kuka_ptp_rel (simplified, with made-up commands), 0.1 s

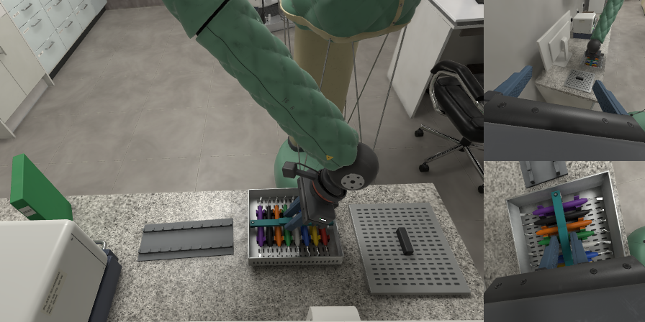R joints -61 132 24 113 83 -71 -14, 636 -486 41, -15 -47 -87, -95 30 0, 22. L joints 54 26 -23 102 96 -79 132, 809 67 444, 10 -92 -37, -95 2 -31, 110. Torso joints 696. Base. Camera 955 -644 643, -65 13 -75, 28 96 -8

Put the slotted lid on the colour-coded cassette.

R: PTP_REL {A1 0.67, A2 -0.15, A3 -0.04, A4 0.27, A5 0.31, A6 -0.37, A7 -0.26}
